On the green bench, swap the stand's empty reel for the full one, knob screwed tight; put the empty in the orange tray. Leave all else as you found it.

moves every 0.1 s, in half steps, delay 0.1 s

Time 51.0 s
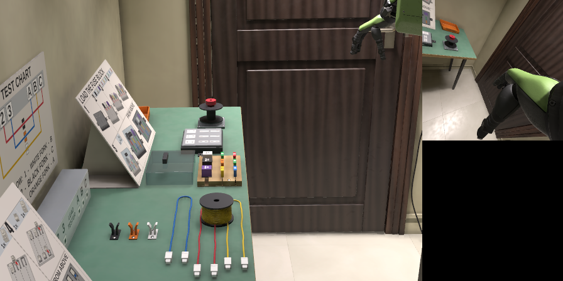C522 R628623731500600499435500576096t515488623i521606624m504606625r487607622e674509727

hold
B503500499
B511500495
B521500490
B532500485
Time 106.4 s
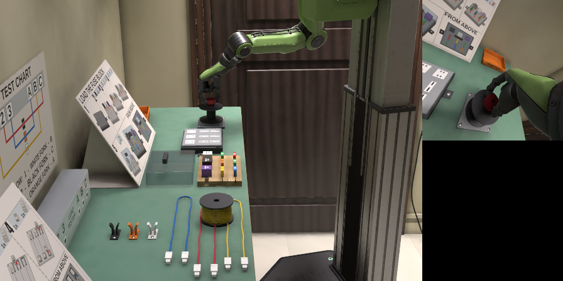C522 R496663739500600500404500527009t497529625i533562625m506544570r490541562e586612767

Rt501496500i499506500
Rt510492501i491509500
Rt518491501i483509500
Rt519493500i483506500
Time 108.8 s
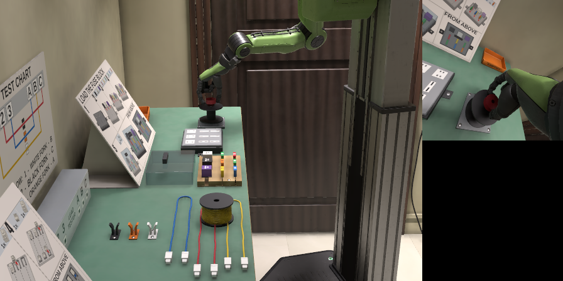C522 R496663739500600500404500527023t509521626i521573626m506544570r490541562e586612767

Rt508504499i493496500
Rt502510498i499489498
Rt501513498i502487498
Rt498511498
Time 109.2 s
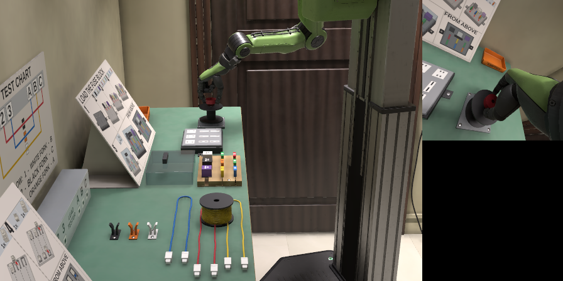C522 R496663739500600500404500527018t516523625i515569625m507544570r490541562e586612767

Rt497511498i502490498
Rt496511498i504490498
Rt494512498i505489497
Rt493514498i506488497
Rt493515498i506488497
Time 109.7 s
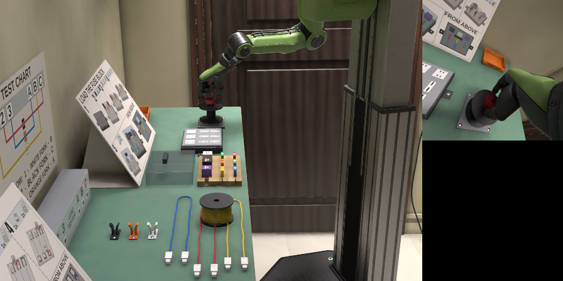C522 R496663739500600500404500527018t511523625i520568625m506544570r490541562e586612767

Rt495517499i506487498
Rt497517499i504487498
Rt499516499i500488498
Rt496504499i504499500
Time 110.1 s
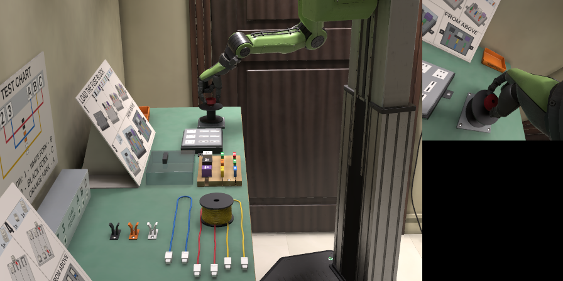C522 R496663739500600500404500527009t500529625i530562625m506544570r490541562e586612767

Rt495500499i504503500
Rt496499499i504504500
Rt502496500i498507500
Rt511492500i489509500
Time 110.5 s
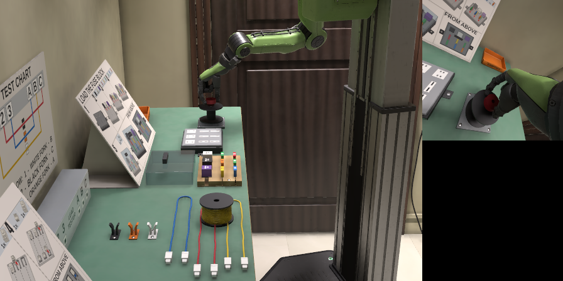C522 R495663739500600500404500527011t495528624i535565626m506544570r490541562e586612767

Rt519491500i482509500
Rt518493500i483505500
Rt512501500i491498500
Rt505508499i498491499
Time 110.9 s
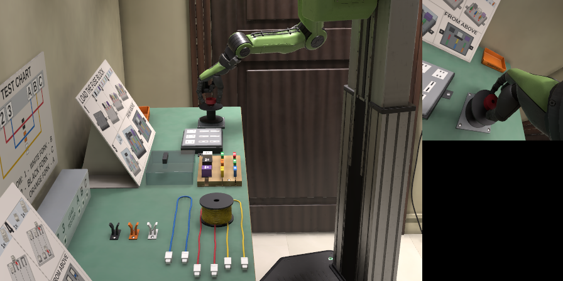C522 R495663739500600500404500527025t515520625i515574626m506544570r490541562e586612767

Rt501513498i501487498
Rt497512498i501489498
hold
Rt496511498i503490498
Rt494512498i505490498
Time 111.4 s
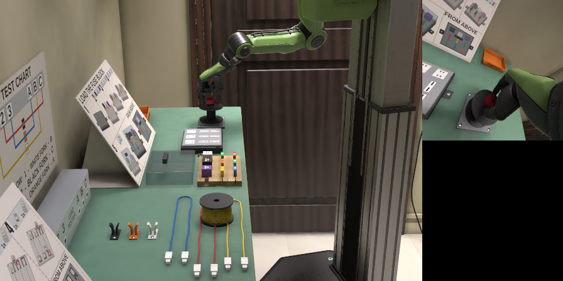C522 R496663739500600500404500527018t516524625i515569625m506544570r490541562e586612767

Rt493513498i507489497
Rt493514498i507488497
Rt494516498i506487497
Rt496517499i504487498
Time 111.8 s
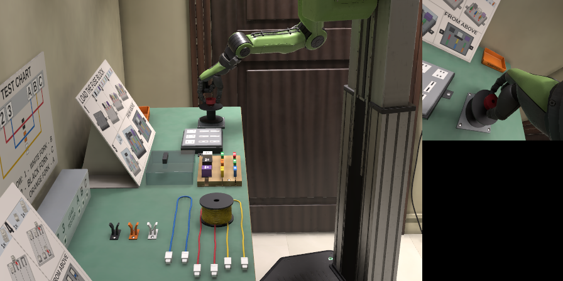C522 R496663739500600500404500527015t506525625i525566625m506544570r490541562e586612767

Rt498517499i501488498
Rt495505499i503498500
Rt495501499i504502500
Rt495500499i504504500
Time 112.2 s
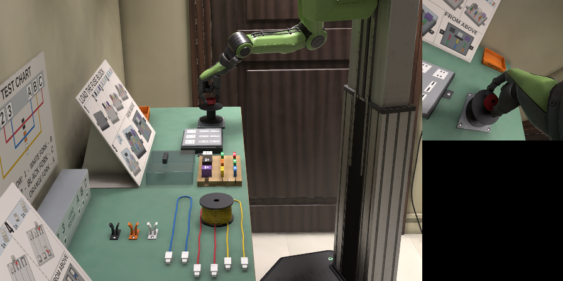C522 R496662739500600500404500527009t498529625i532562625m506544570r490541562e586612767

Rt499498500i501505500
Rt508493500i493508500
Rt517491500i484509500
Rt520492500i482507500
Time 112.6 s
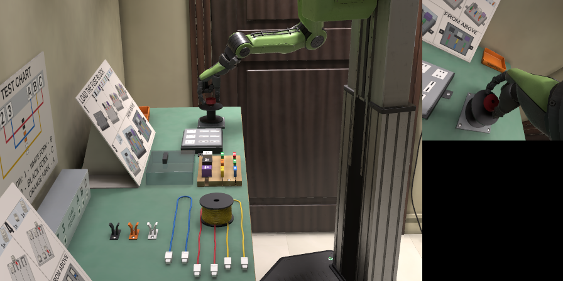C522 R495663739500600500404500527016t500525625i530569625m506544570r490541562e586612767

Rt514498500i488501500
Rt507505499i495494499
Rt502511498i500489498
Rt500513498i501488498
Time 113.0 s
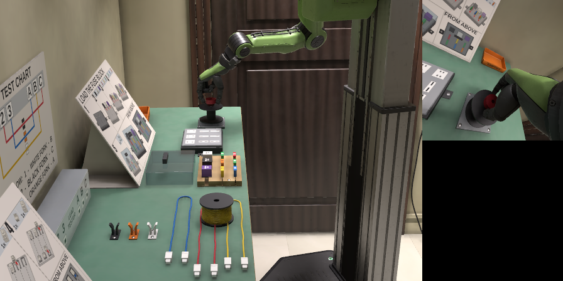C522 R495663739500600500404500527020t517522625i515570625m506544570r490541562e586612767

Rt497511498
Rt496511498i502490498
Rt495511498i504490498
Rt494512498i506489498
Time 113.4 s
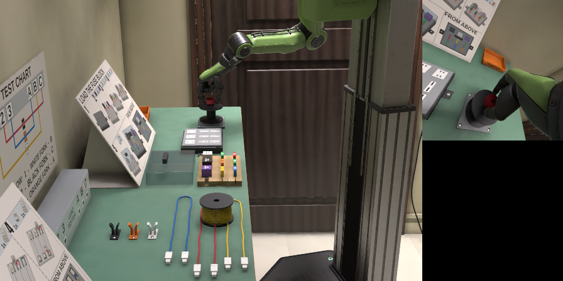C522 R496663739500600500404500527018t514524625i516569625m506544570r490541562e586612767

Rt493514498i507488497
Rt493515498i506488497
Rt495516499i505487498
Rt497517499i502487498
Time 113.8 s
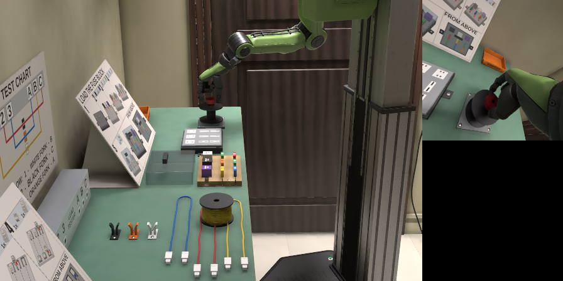C522 R496663739500600500404500527013t503526625i527565625m506544570r490541562e586612767

Ri500488498
Rt502510500i500494499
Rt498503499i503500499
Rt495500499i504504500
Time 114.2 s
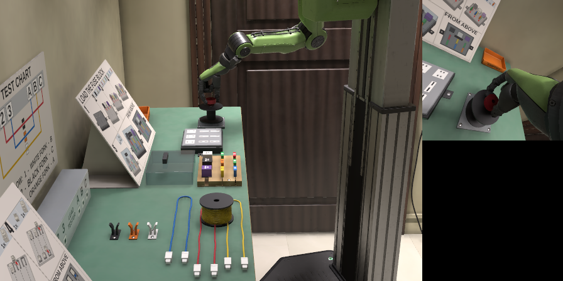C522 R496662739500600500404500527009t497529625i533561625m506544570r490541562e586612767

Rt497498499i502506500
Rt504494500i496509500
Rt513492500i487509500
Rt518492500i483507500
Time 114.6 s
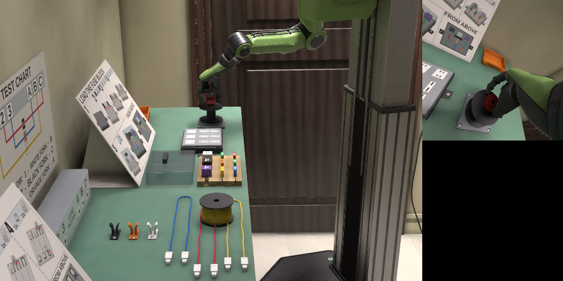C522 R495663739500600500404500527018t501524625i529570625m506544570r490541562e586612767

Rt498501500i501499500
Rt502500500i499500500m500500502r500500501
Rt506498499i495502500m500500504r500499503
Ri491503500r500499503
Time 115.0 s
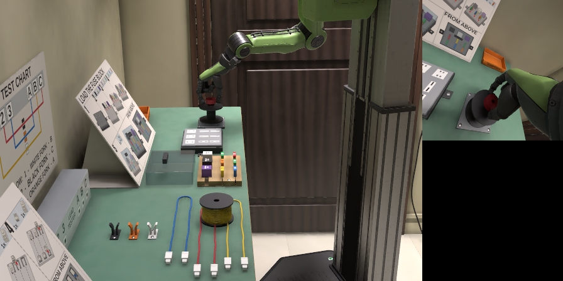C522 R495663739500600500404500527022t508522625i521573626m506544572r490541564e586612767

hold
Rt502506500i497496500r500500501
Rt501506500
Ri499495500
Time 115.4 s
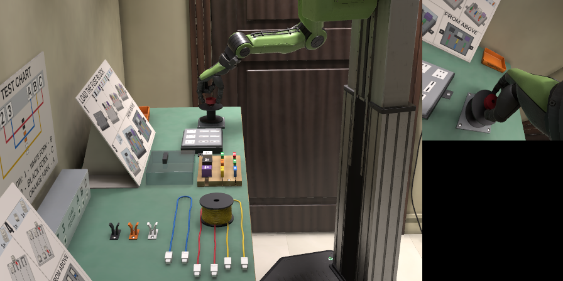C522 R496663739500600500404500527020t515523625i515572626m506544574r490540566e586612767

Rt501500500i500494500
Rt500499500i500494500
Rt501505499i501496499
Rt501510498i502493498m500500497r500500497
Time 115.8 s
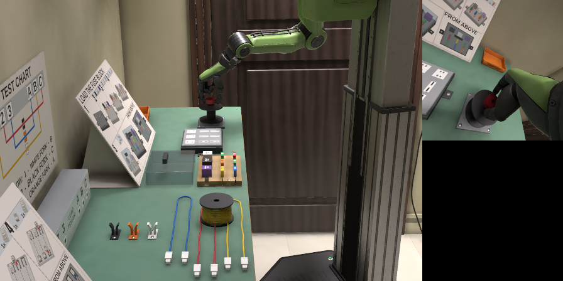C522 R495663739500600500404500527019t515522625i515569626m507544574r490540566e586612767

Rt501511498i501492498
Rm500500497r500500497
Rm500500497r500500497
Ri501491498m500500497
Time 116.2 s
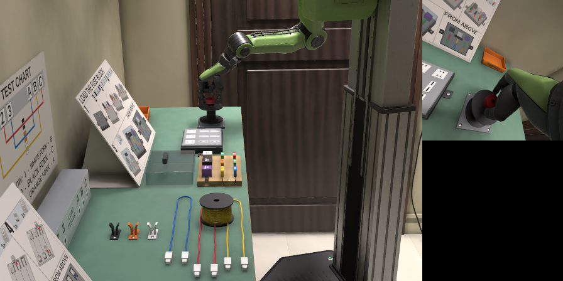C522 R496663739500600500404500527018t515524624i515569626m507544570r490540562e586612767

Rm500500497r500500497
hold
Rm500500497r500501497
hold
Rm500500497r500501498
